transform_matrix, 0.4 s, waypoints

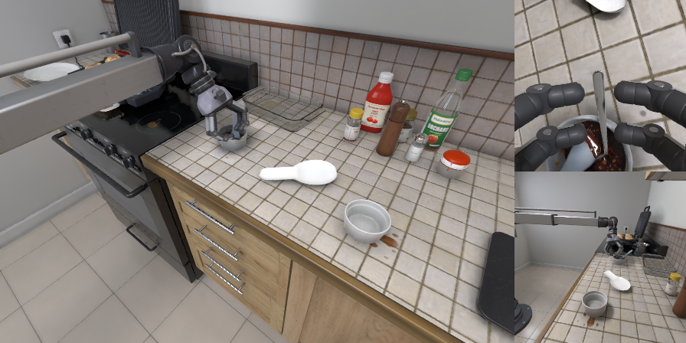R 1164 97 74, 19 -48 -86, -96 11 -27, 20, tips 18 -18 131, 18 18 131, -18 19 131, -18 -19 130. Camera 762 -383 476, 54 53 -66, 69 -72 -2
matrix: -0.228 -0.955 0.188 1.164 -0.869 0.112 -0.483 0.097 0.440 -0.273 -0.855 0.074; gripper: 0.020; thumb: 0.018 -0.018 0.131; index: 0.018 0.018 0.131; middle: -0.018 0.019 0.131; ring: -0.018 -0.019 0.130

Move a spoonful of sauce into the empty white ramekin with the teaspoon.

matrix: -0.180 -0.967 0.181 1.168 -0.883 0.077 -0.464 0.094 0.434 -0.243 -0.867 0.070; index: 0.018 0.019 0.131; middle: -0.018 0.019 0.130; ring: -0.018 -0.018 0.131
